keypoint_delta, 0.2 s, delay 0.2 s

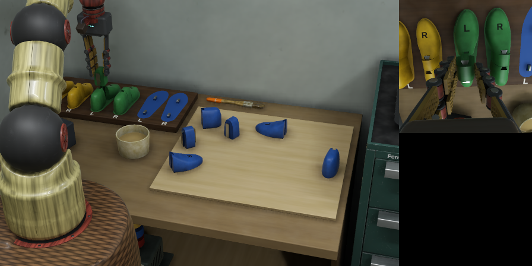R -325 907 1832, 0 100 0, 96 0 -29, 28. Base. Camera 1822, -1 53 85, 100 2 0

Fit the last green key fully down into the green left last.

R499506496527500493473500510 B500500500
